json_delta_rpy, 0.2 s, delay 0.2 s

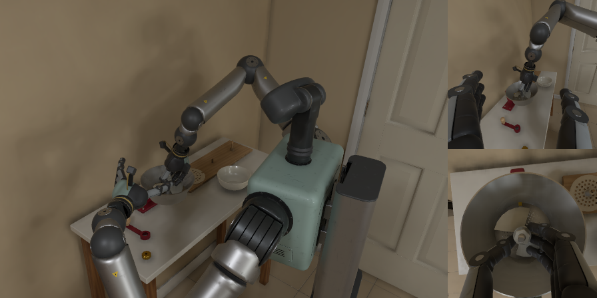R 550 -127 174, 35 -7 -93, -19 -98 0, 19, tips 0 -18 145, 23 17 146, 0 18 147, -23 13 145. L 450 140 378, 28 -96 -7, -94 -26 -21, 126, tips 0 76 145, 23 -74 147, 0 -74 147, -23 -74 147. Base. Camera -158 891 1010, 38 -78 -49, -89 -45 4

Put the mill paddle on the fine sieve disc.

{"right": {"position": {"x": -0.4, "y": -0.5, "z": 7.1}, "grip": 0.23, "thumb": {"thumb_x": 0.0, "thumb_y": -5.5, "thumb_z": 0.0}, "index": {"index_x": 0.0, "index_y": 4.5, "index_z": 0.0}, "middle": {"middle_x": 0.0, "middle_y": 4.5, "middle_z": 0.2}, "ring": {"ring_x": 0.0, "ring_y": 5.0, "ring_z": 0.0}}}
